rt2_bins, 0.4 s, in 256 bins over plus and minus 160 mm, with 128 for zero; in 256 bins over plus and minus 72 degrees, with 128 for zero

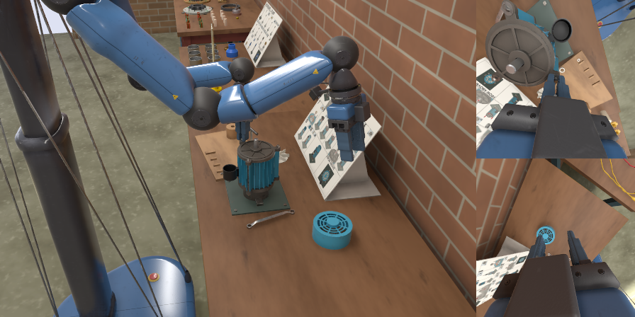R 651 -334 366, 17 -19 -97, -74 -67 0, 46. L 455 68 194, 0 0 -100, -75 66 0, 8. Base. Camera 284 -1138 906, 11 83 -55, 99 -14 -2

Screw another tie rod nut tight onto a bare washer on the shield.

0 128 128 128 128 128 128 129 129 128 128 128 128 92 240 128 128 128
